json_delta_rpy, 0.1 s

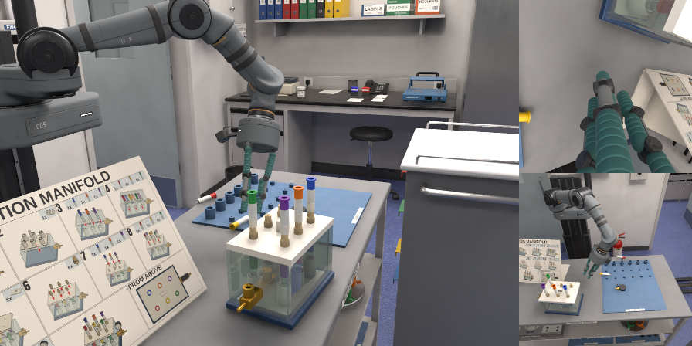R 550 167 112, 4 -47 -88, 81 -50 30, 28. Base. Camera 967 -698 509, -39 87 -31, 92 40 -3

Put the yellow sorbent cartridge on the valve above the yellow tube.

{"arm": {"position": {"x": -5.4, "y": 10.5, "z": -7.6}, "rotation": {"roll": 3.8, "pitch": 0.1, "yaw": -0.8}}}
